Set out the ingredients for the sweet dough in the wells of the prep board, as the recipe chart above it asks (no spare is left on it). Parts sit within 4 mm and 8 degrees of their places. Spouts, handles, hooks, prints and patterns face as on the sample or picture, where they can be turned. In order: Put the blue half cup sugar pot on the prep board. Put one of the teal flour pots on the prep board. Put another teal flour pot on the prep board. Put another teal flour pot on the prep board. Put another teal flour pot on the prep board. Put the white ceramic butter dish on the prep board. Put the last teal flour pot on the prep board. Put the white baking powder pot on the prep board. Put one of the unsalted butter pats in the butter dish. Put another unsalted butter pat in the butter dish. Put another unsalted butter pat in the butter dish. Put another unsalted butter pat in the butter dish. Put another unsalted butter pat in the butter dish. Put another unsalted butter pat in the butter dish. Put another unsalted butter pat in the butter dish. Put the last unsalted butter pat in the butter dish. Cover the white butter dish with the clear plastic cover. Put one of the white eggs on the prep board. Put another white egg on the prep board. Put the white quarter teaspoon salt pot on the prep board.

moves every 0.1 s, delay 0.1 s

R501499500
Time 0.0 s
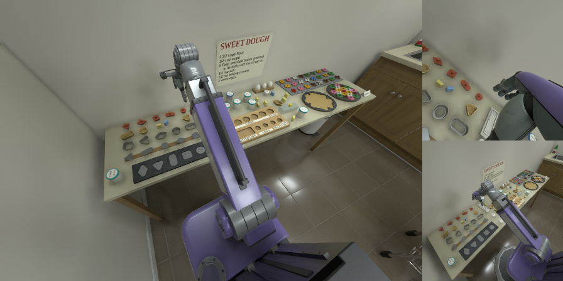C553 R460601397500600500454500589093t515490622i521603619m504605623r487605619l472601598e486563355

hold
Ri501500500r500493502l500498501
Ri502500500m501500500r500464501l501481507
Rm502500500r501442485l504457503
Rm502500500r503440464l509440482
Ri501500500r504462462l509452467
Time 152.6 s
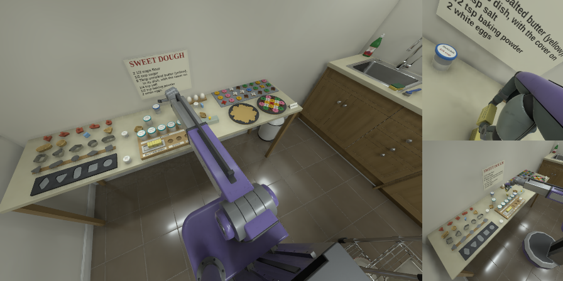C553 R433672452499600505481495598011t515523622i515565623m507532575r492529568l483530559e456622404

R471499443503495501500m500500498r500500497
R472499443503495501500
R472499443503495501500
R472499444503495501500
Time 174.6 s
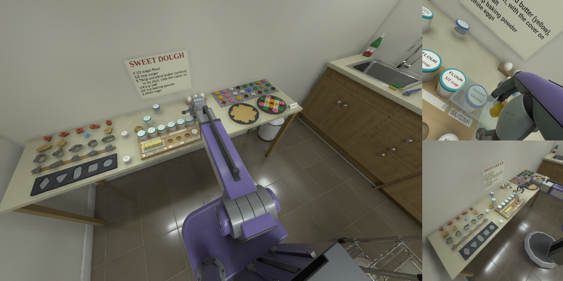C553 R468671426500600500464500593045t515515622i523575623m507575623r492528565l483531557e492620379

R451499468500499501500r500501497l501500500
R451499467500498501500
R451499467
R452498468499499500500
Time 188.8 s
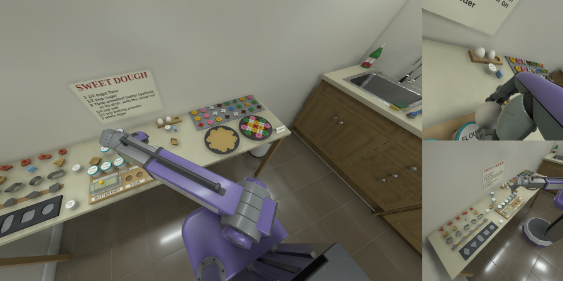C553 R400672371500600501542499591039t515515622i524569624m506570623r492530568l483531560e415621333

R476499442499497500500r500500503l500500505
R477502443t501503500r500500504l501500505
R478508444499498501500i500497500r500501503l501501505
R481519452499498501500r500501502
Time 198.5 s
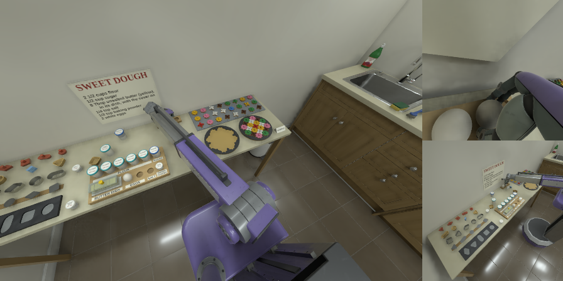C553 R420695448500600500545500589041t515517622i524573623m507573623r491531578l482532569e427641402

R501497499t501510498i499491499m500491498r500499496l502499496
R501490499t500511498r500499496l502500496
R501481499i500493499m500493499r500499496l501499496
R500468494r500499496l501499496
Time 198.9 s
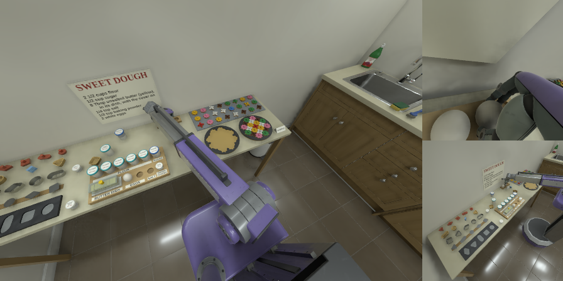C553 R420692448500600500545500590038t515517622i523570623m506570623r492530573l484531564e427640401

R499458487t500510498m500495498r500499496l500499496
R496456473i499495499m500495498r500499496
R494463460500499500500t500509499r500499496l500500498
R492474450t500511499r500499496l500501498
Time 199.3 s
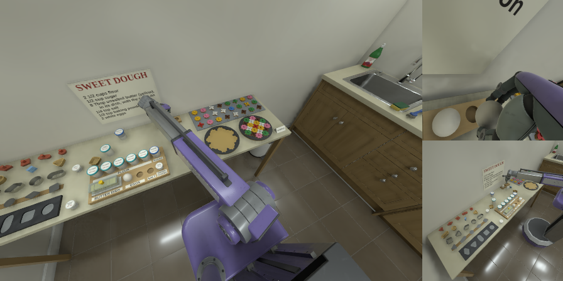C553 R419678440500600500544500590038t515517622i524570623m506570623r492528569l483530559e426628396

R490483445499499500500t501512498r500500496
R490492442499499500500
R489497441
R489499442500499500500r500501498
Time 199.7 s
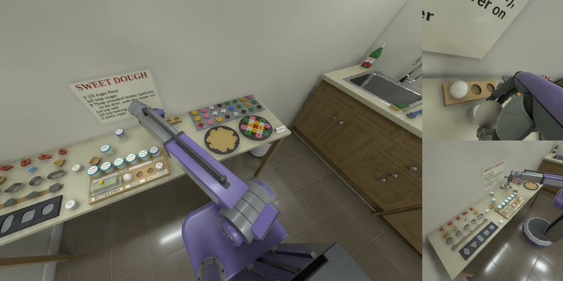C553 R414672419500600500543500590038t515517622i524570623m506570623r492528565l483531557e424621377

R489499441t500511498
R490499440499498500500
R490499441
R489499441
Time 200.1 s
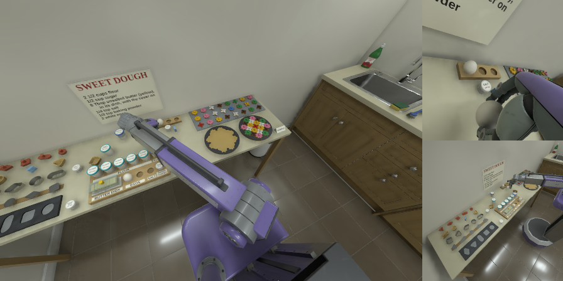C553 R410672397500600500540500592038t515517622i524570623m506570623r492529565l483531557e422621358

R489499441499499500500
R489499442
R490499442499499500500
R489499442500499501500
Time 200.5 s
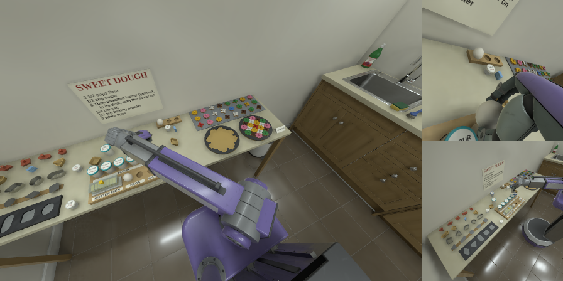C553 R404672371500600500539500592038t515517622i524570623m506570623r492529564l483531557e420621333

R489500441500498501500
R489503442
R490509445
R491520453
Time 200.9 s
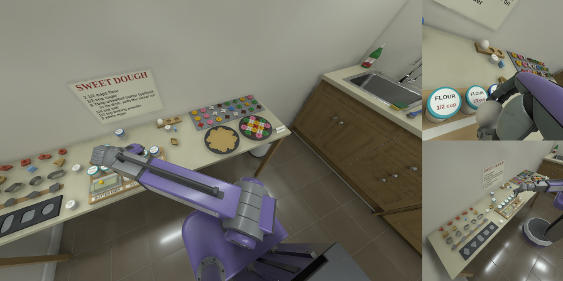C553 R400673351499600501537499593038t515517622i524570623m506570623r492529564l483531557e418622318

R493530464499499500500
R496530479
R499524491
R500513498499500500500
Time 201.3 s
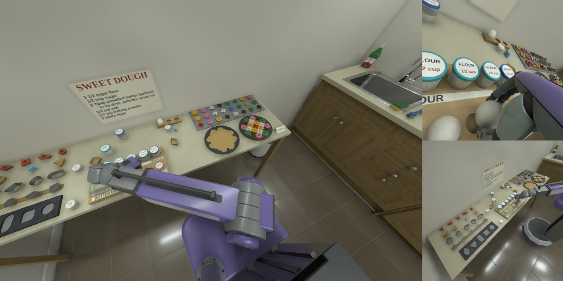C553 R398683338500600501536499593038t515517622i524570623m506570623r492529564l483531557e416630305

R501505500
hold
hold
hold
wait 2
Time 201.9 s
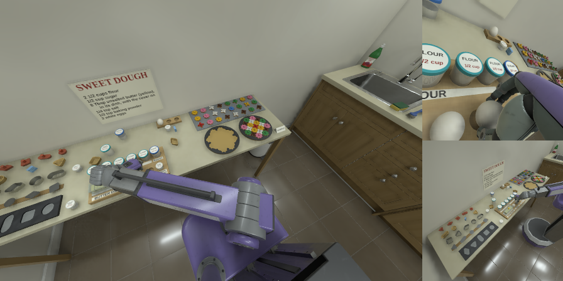C553 R398686338500600500537500593038t515517622i524570623m506570623r492529564l483531557e416633305

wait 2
R501503501499500501500
R501508502
R502512502499500501500
R501513501
R501509500
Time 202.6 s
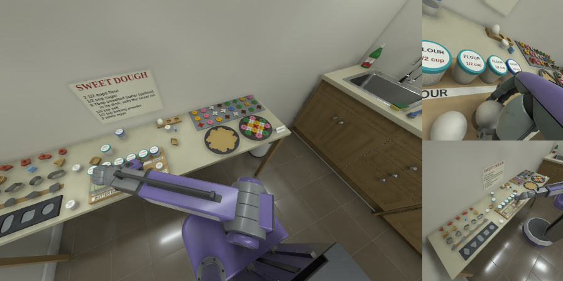C553 R398689339499600499537501593038t515517622i524570623m506570623r492529564l483531557e416635306

hold
hold
hold
R502501500
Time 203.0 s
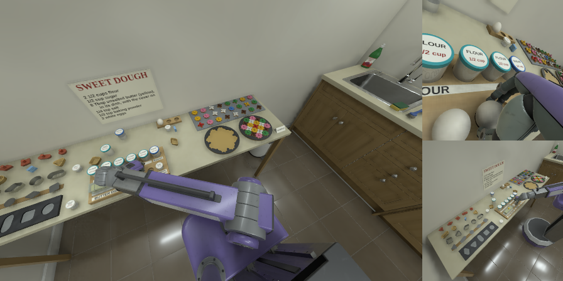C553 R398691339499600499537502593038t515517622i524570623m506570623r492529564l483531557e416637306

R502504499
hold
hold
hold
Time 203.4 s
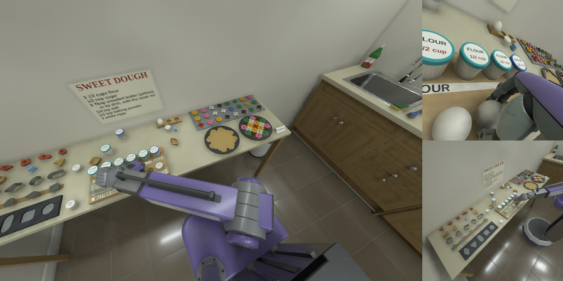C553 R398693338499600499537502593038t515517622i524570623m506570623r492529564l483531557e417638306

R501500500500501500500t500505499i500497499m500497499
Rt500501500i500501500m500499500r500500501
R501499500500501500500t500499500m500501500r500500501
R501499500r500500499
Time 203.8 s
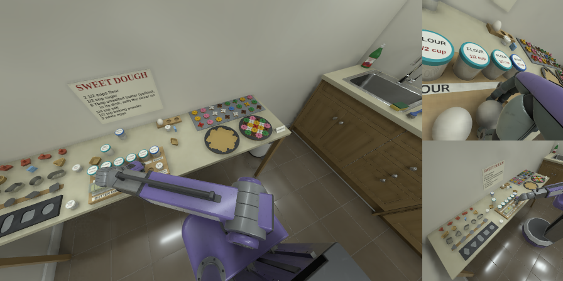C553 R398693338499600499537502593040t515516622i524572623m506571623r492529565l483531557e416638306

Rt500499500i500501500m500501500r500500499
R501498500t500499500m500501500
R501490500t500495500i500505500m500506500r500500501
R501481500500499500500t500493500i500510500m500511500r499500503l499501504
R501472500t500491500i500513500m500513500l499500508
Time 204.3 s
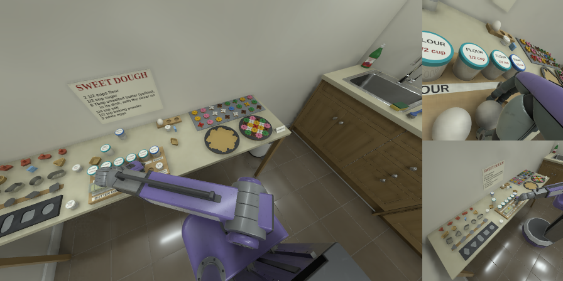C553 R398692338499600499538502593045t515514622i524574623m506574623r493529565l483531557e416637306

R501469500i500510500m500510500r499502508l500499508
R501478500t500498500i500506500l500501508
Rt500501500r500502506l500502504
Rr500501503l500502504
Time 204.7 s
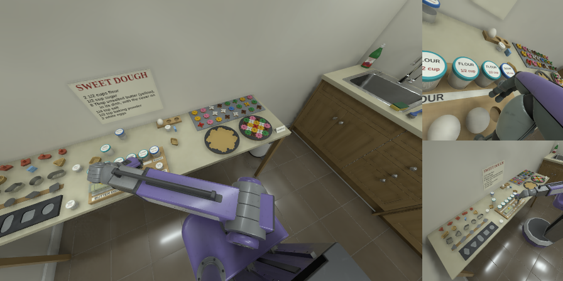C553 R398681338499600499537502593066t515506622i524587623m506587623r492530573l482531566e417628306

Rr500501502
Rr500500502
R502495503t500499500i500501500m500502500
R503490508l500500501
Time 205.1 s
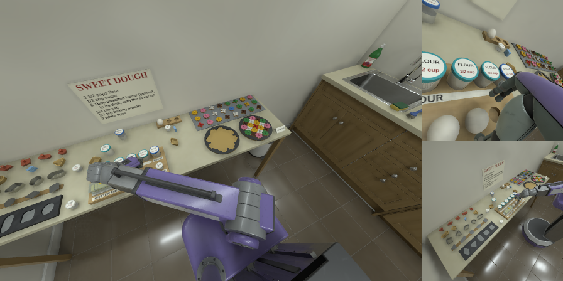C553 R398681338499600499537502593066t515507622i524588623m506588623r492531578l482533569e417628306

R506486520m500501500l500500501
R510488534500499500500
R513491547500498500500
R515495554501498500500
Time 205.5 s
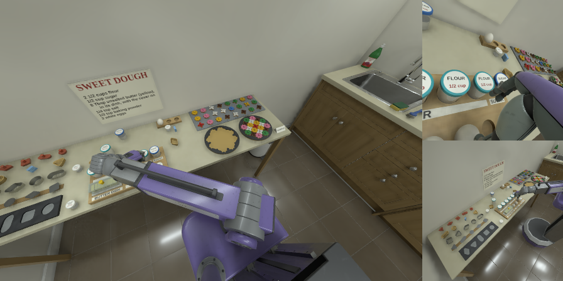C553 R401677348499600498536502593068t515506622i524589623m506589623r492531578l482532570e418625312

R516497559501498500500
R516499559501497500500
R516499559501497500500
R517499559501497500500
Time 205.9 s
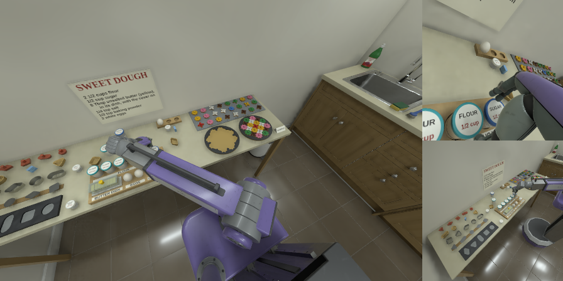C553 R406676371499600498533502594068t515506622i524589623m506589623r492531578l482532570e423624330

R517499559501497500500
R516499558501497500500
R516499559502497500500
R516499559502497500500
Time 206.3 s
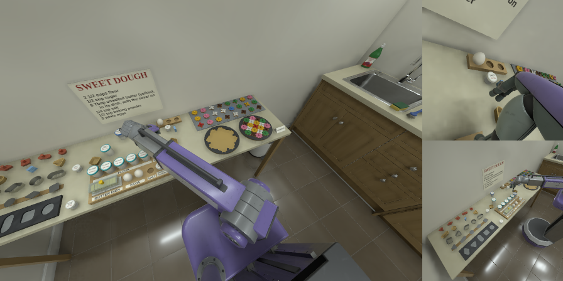C553 R412676393499600499530501595068t515506622i524589623m506589623r492531578l482532570e427624348

R516499558
R516499559501498500500
R516504556501498500500
R515511551501498500500
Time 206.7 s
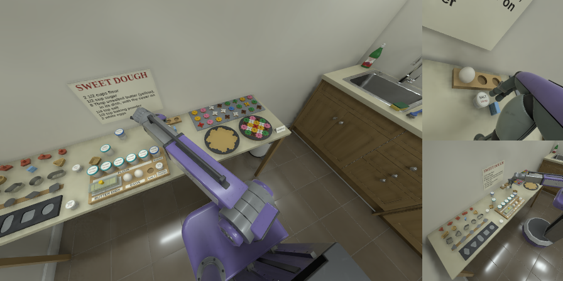C553 R418676416500600499527501596068t515506622i524589623m506589623r492531578l482532570e432624368

R511517538501498500500
R506519522
R503516508
R501508502
